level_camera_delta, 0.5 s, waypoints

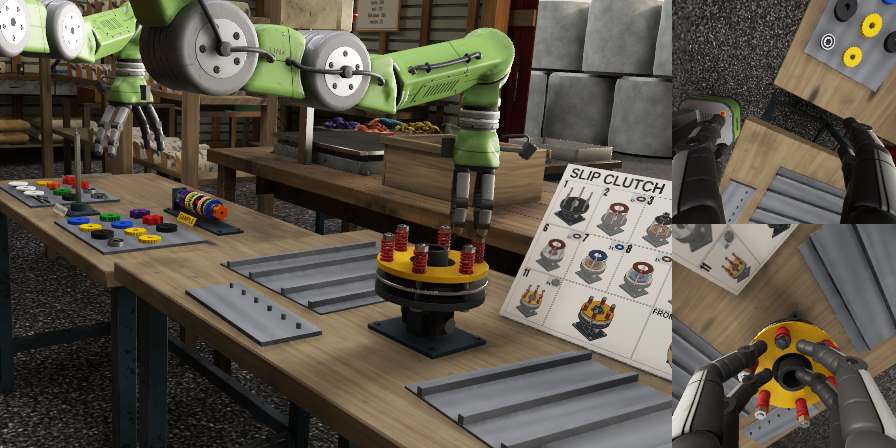R 222 245 1136, 0 100 0, -8 0 -100, 31, tips 19 -26 147, 18 21 147, -18 21 147, -18 -21 147. L -427 214 1585, 0 100 0, 46 -1 89, 126, tips 19 74 147, 18 -74 147, -18 -74 146, -18 74 147. Base. Camera 1250, 1 22 98, 100 -6 0

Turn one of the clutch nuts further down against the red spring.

R500504500500500500490t500508498i500492498m500492498r500508498 L500500500t500499501i500501500m500500500r500501499 B500500500
